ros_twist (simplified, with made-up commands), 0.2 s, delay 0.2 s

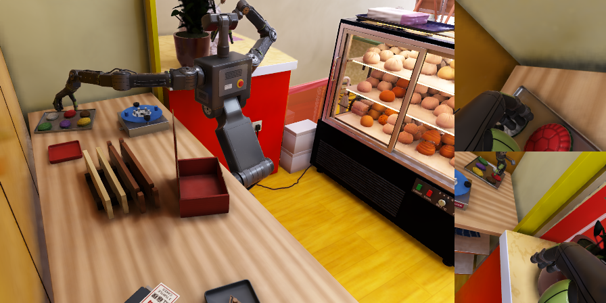R 233 -170 357, 5 4 -100, 66 74 6, 96, tips 15 -12 123, 21 106 124, 4 106 125, -13 107 122, -28 104 102. L 522 694 49, 0 0 -100, -72 -69 0, 68, tips 15 -5 125, 21 -88 126, 4 -89 125, -12 -90 122, -27 -89 109. Base. Camera -1308 1123 820, 64 -56 -52, -65 -76 3

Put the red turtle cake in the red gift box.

right_twist: {linear: {x: 0.000, y: 0.000, z: 0.000}, angular: {x: 0.00, y: 0.00, z: 0.00}}
right_gripper: {position: 0.096}
right_thumb: {thumb_x: 0.000, thumb_y: 0.000, thumb_z: 0.000}
right_index: {index_x: 0.000, index_y: 0.000, index_z: 0.000}
right_middle: {middle_x: 0.000, middle_y: 0.000, middle_z: 0.000}
right_ring: {ring_x: 0.000, ring_y: 0.000, ring_z: 0.000}
right_little: {little_x: 0.000, little_y: 0.000, little_z: 0.000}
left_twist: {linear: {x: 0.004, y: 0.001, z: -0.059}, angular: {x: 0.00, y: 0.00, z: 0.00}}
left_gripper: {position: 0.061}
left_thumb: {thumb_x: 0.000, thumb_y: -0.008, thumb_z: -0.002}
left_index: {index_x: 0.000, index_y: 0.008, index_z: -0.002}
left_middle: {middle_x: 0.000, middle_y: 0.013, middle_z: 0.000}
left_ring: {ring_x: 0.000, ring_y: 0.012, ring_z: 0.000}
left_little: {little_x: -0.001, little_y: 0.015, little_z: 0.002}
cmd_vel: {linear: {x: 0.000, y: 0.000}, angular: {z: 0.00}}
